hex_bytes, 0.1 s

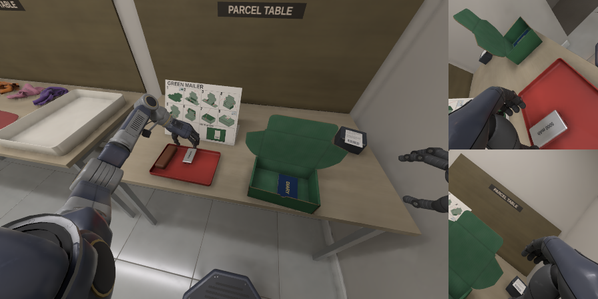R 409 300 196, 1 76 65, 2 -65 76, 75, tips 15 2 124, 21 92 125, 4 92 125, -12 92 122, -27 93 107. L -177 527 535, 3 98 17, -99 0 17, 67, tips 15 -6 124, 21 -88 126, 4 -88 125, -12 -88 121, -28 -90 109. Base. Head 11 46. Camera 1450, 0 72 69, 100 0 0

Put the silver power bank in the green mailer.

80080080080080080038780080080080080080080080080080080080080080080080F8068778008008004D9800800800800800800800800800800800800800800800800800800800800
